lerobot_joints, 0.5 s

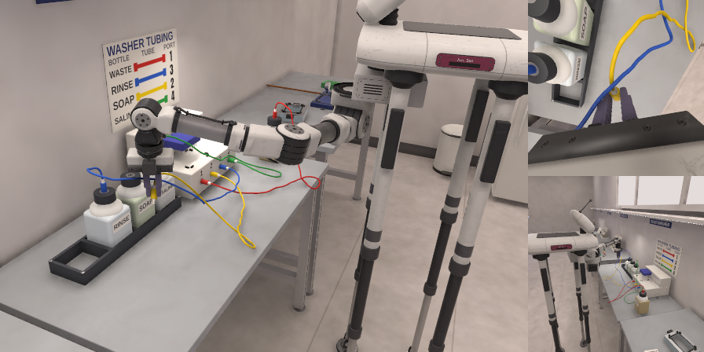R joints -74 94 78 61 -93 -102 -98, 712 432 223, 3 -8 -100, -94 -35 0, 16. Torso joints 656. Base. Camera 183 1409 823, 20 -87 -45, -97 -25 4
{"j1.pos": -74.3, "j2.pos": 94.1, "j3.pos": 78.1, "j4.pos": 61.0, "j5.pos": -92.9, "j6.pos": -101.6, "j7.pos": -98.1, "grip.pos": 14, "t1.pos": 655.9, "forward.pos": 0.0, "left.pos": 0.0, "turn_left.pos": 0.0}

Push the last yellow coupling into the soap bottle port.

{"j1.pos": -71.4, "j2.pos": 90.9, "j3.pos": 72.8, "j4.pos": 56.7, "j5.pos": -99.1, "j6.pos": -97.5, "j7.pos": -114.4, "grip.pos": 0, "t1.pos": 655.6, "forward.pos": 0.2, "left.pos": 0.0, "turn_left.pos": 0.0}
